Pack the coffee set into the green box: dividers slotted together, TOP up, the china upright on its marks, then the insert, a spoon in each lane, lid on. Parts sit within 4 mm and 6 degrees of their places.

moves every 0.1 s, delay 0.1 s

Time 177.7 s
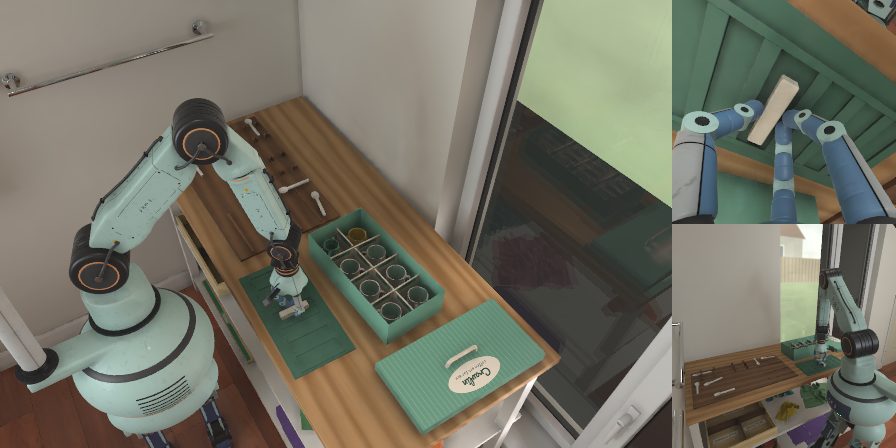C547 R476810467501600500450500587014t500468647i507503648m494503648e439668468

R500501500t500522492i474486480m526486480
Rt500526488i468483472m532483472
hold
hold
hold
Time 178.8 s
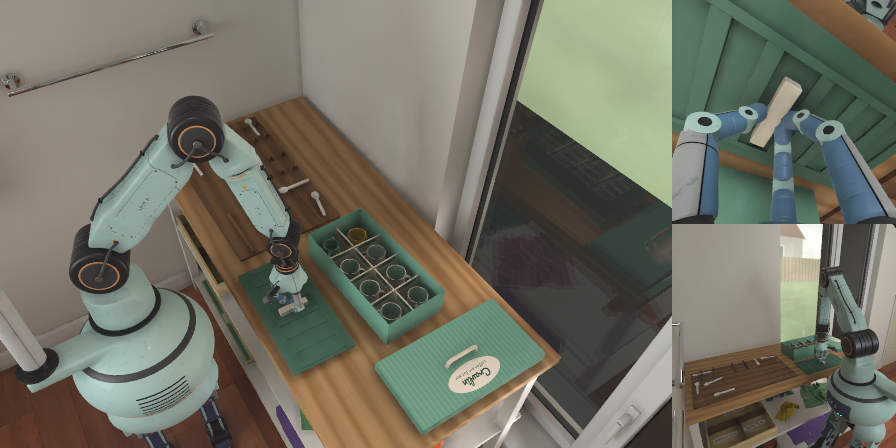C547 R476807467501600500450500587008t500473645i505501646m495501646e438667468

R500488500
hold
hold
hold
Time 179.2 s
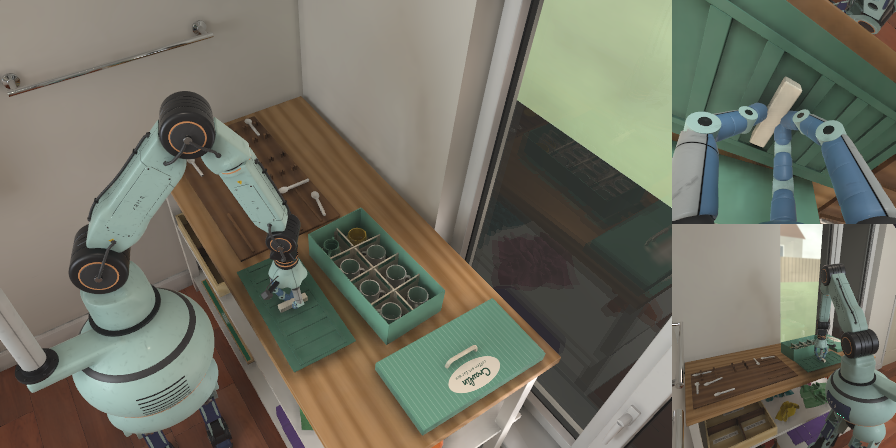C547 R476803467501600500450500587008t500473645i505501646m495501646e434663467

hold
R501486501
R502471501
R506462503
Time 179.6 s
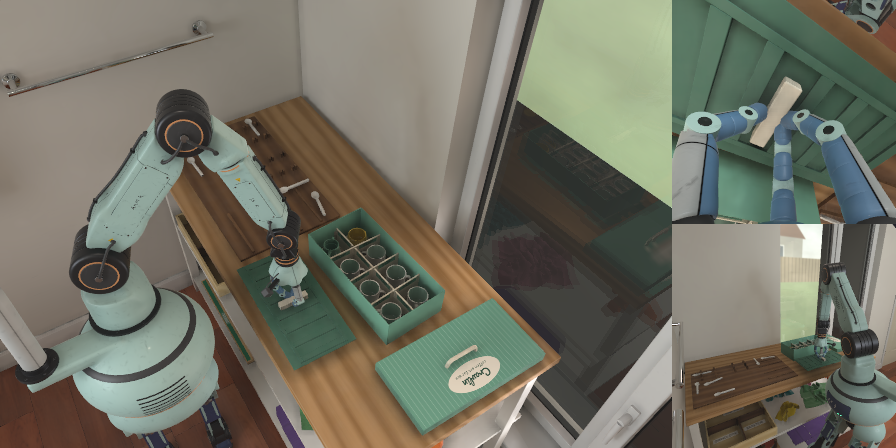C547 R476798467501600500450500587008t500473645i505501646m495501646e433662467

R512460506500499501500
R521462510
R528469513500499500500
R534476516500498500500
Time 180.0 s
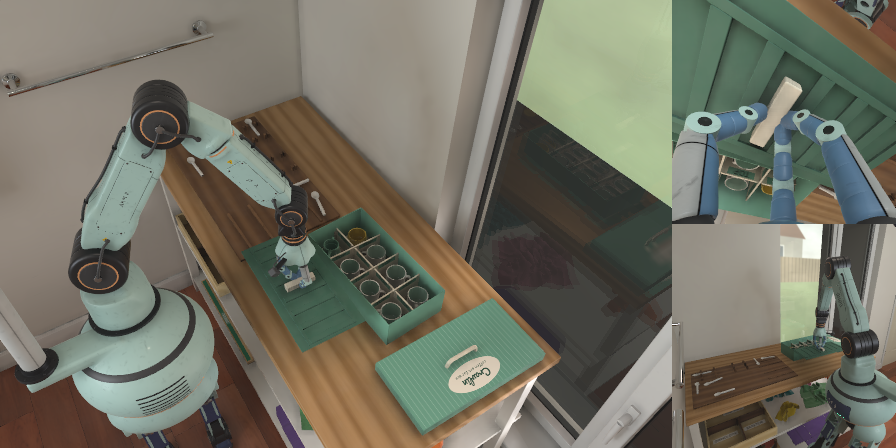C547 R483782470501600500450500586008t500473645i505501646m495501646e424656465

R538485518500498500500
R540495519500498500500
R541501519
R542504519501498500500
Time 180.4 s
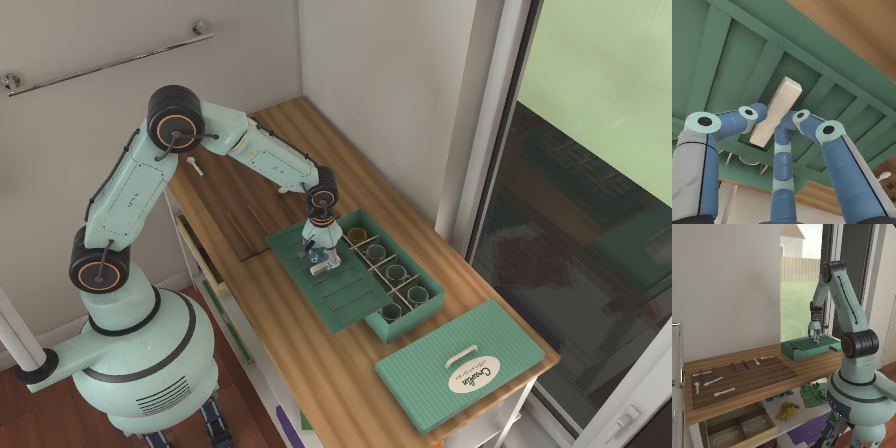C547 R499776478500600500447500585008t500473645i505501646m495501646e430660467

R542505520501498499500
R541506520501498499500
R540506519
R537506517500499499500
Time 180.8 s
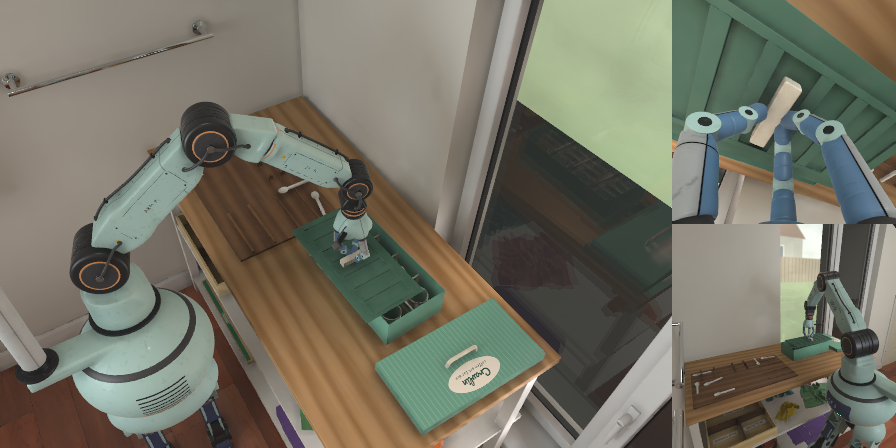C547 R518779487500600501445499583008t500473645i505501646m495501646e442672471

R532506515500498499500
R519506510
R506507503
R500505500
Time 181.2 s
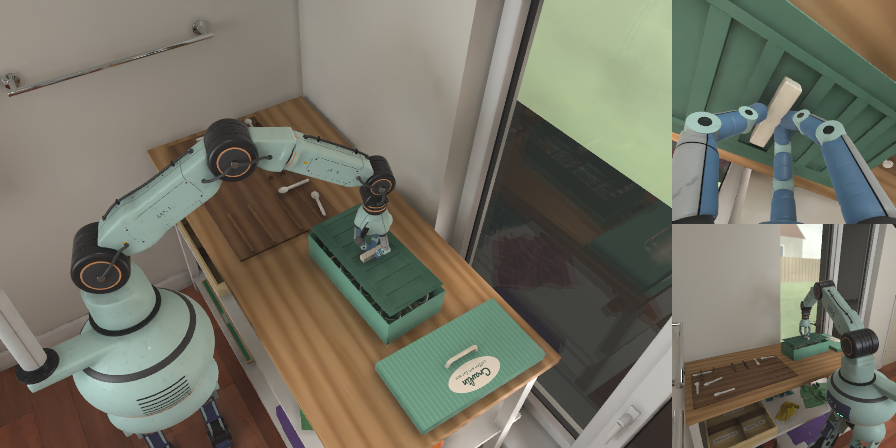C547 R529781492500600500443500582008t500473645i505501646m495501646e451684473

R499502500
R500501500
hold
hold
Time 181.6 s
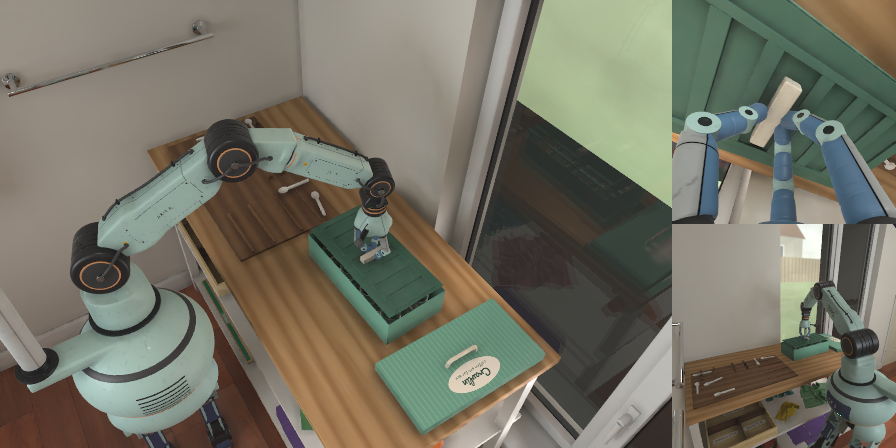C547 R529783492501600501443500582008t500473645i505501646m495501646e451684473

R500499500
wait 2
R500503500
R500507500
R500509500
R500508500
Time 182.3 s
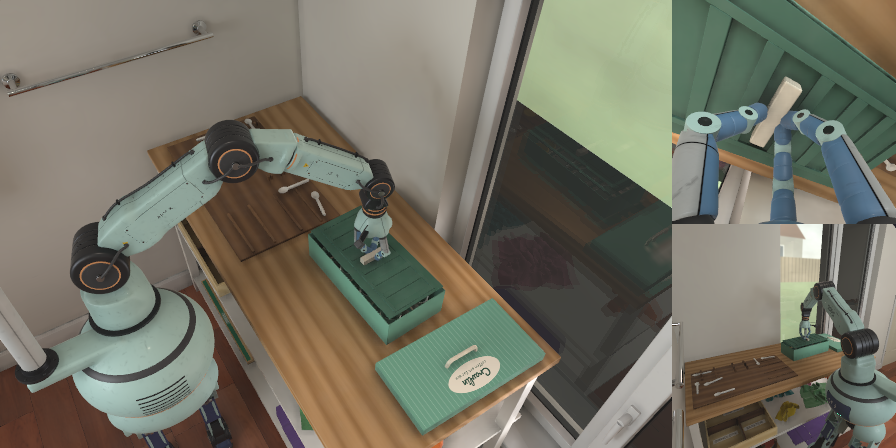C547 R529784492500600501443500582008t500473645i505501646m495501646e452685473

R500508500
R500508500
R500510500
R500511500
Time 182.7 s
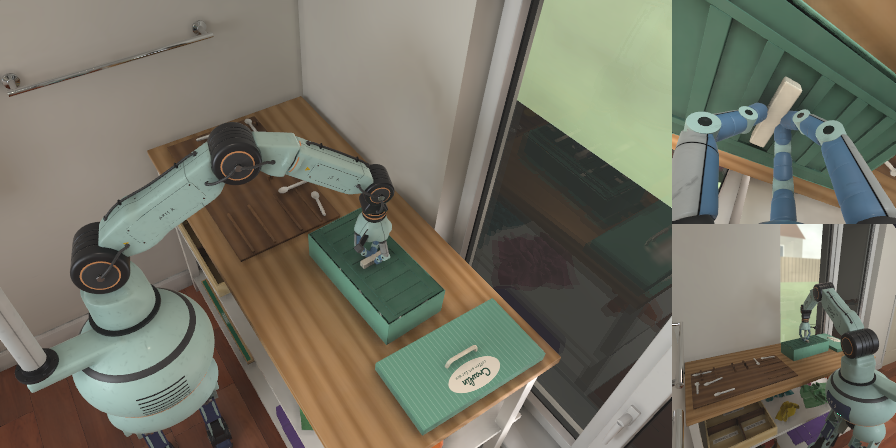C547 R529788492501600501443500582008t500473645i505501646m495501646e453687474

R500512500
R500511500
R500506500
hold
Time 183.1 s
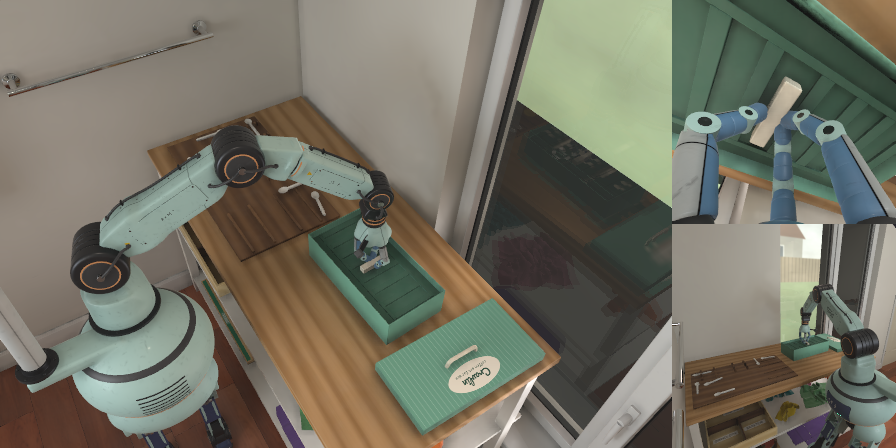C547 R529793492501600501443500582008t500473645i505501646m495501646e454689474

hold
R500500500t500504497i484492488m516492488
Rt500485499i506505500m494505500
Rt500486499
R500500500501500500500t500485499i506506501m494506501
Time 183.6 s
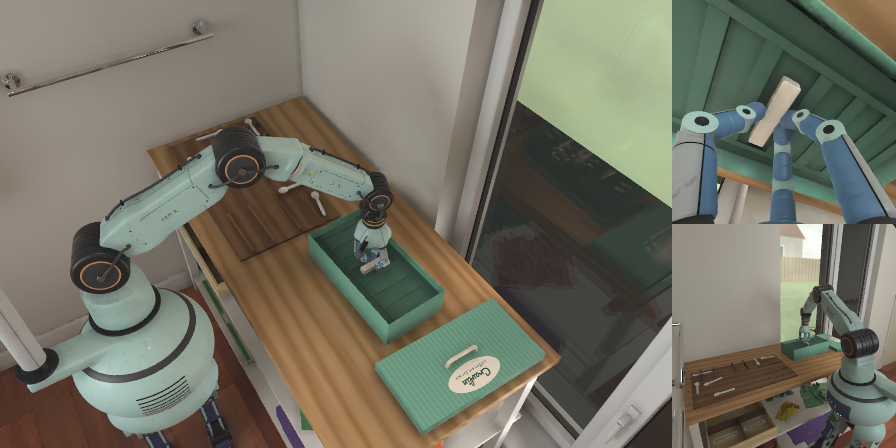C547 R529793492501600501443500582012t500469645i506500646m494501646e454690474

Rt500493500i505505501m494505501
R500500500500500500500t500500502
Rt500504502
hold
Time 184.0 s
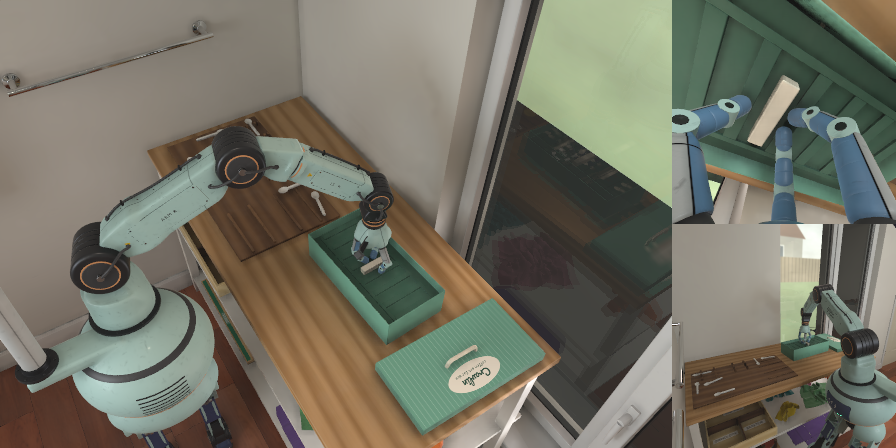C547 R529793492501600501443499582032t500456645i512507646m488507646e454690474

hold
hold
R500498500
R500495500
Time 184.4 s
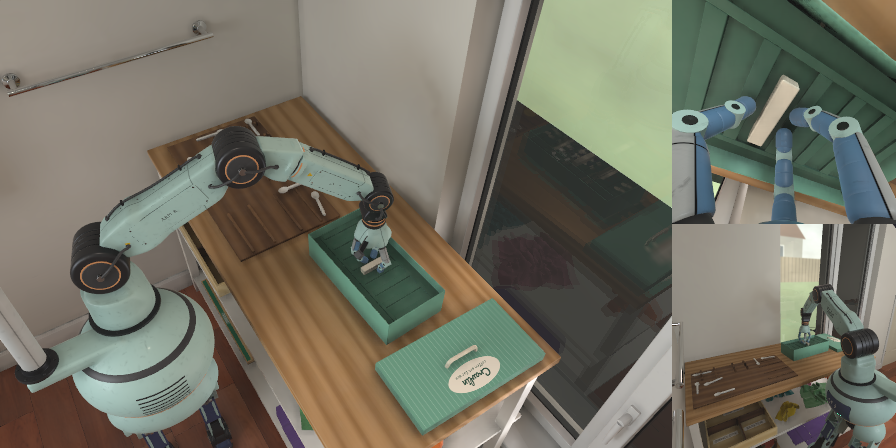C547 R529793492501600501443499582031t500460646i513508646m486508646e454690474

R500490499
R500486500
R499480500
R498474503500503500500
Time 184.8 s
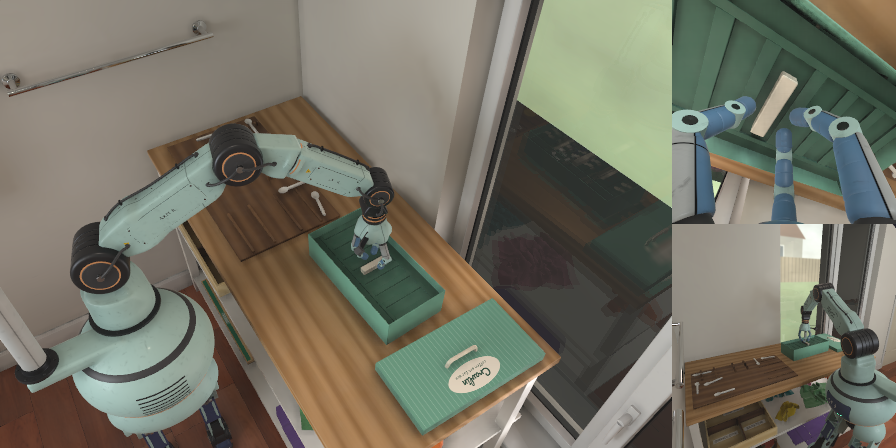C547 R529788492501600501443499582031t500460646i513508646m486508646e453688474

R492469513500514500500
R485469525500525500500
R477484535500536501500
R474501541500542501500
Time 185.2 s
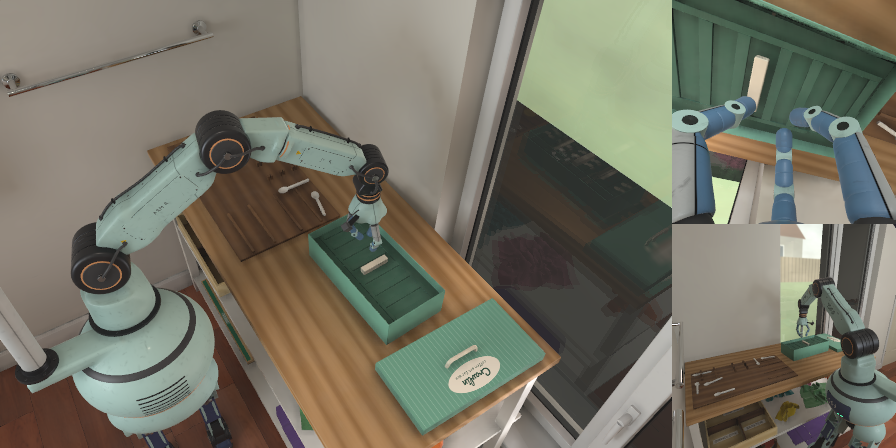C547 R524776499501600501468499595031t500460646i513508646m486508646e447680475

R472511543500545501500
R472512542500545501500
R472513543500546501500
R472513544500546501500
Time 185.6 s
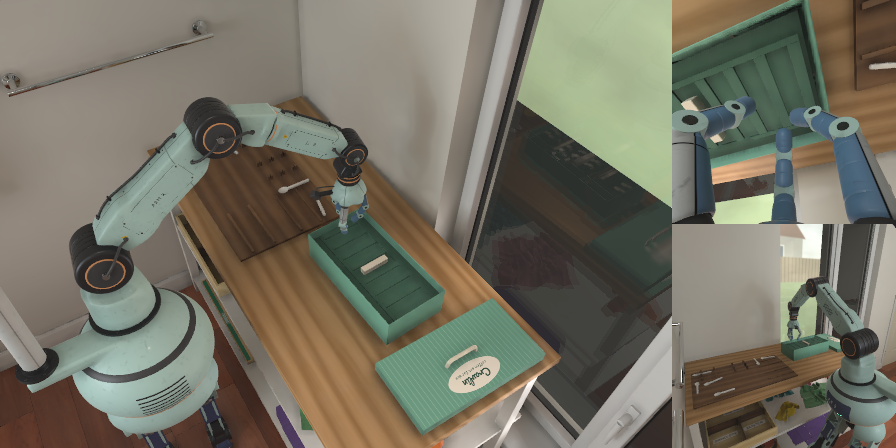C547 R512780518501600501534499594031t500460646i513508646m486508646e441679485

R472514544500545500500
R472514543501546500500
R473513542501545500500
R472512543501545500500
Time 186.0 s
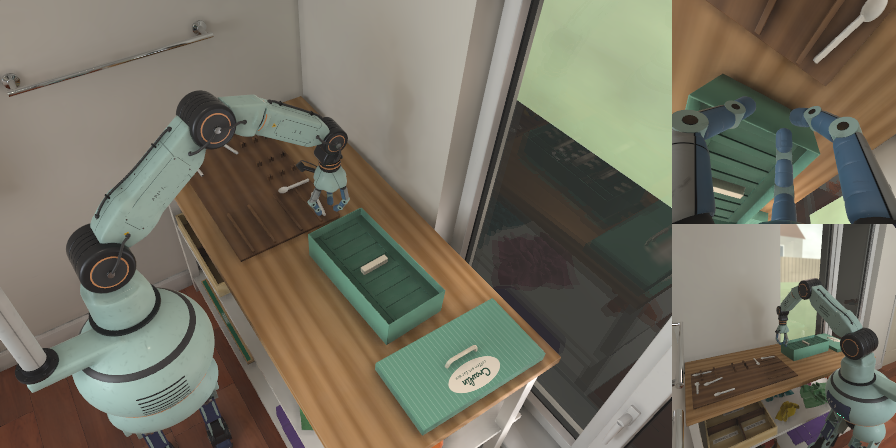C547 R500786537501600501586499551031t500460646i513508646m486508646e436681495

R472513543500546501500
R472513542500546501500
R473513543501545500500
R473513543501545500500
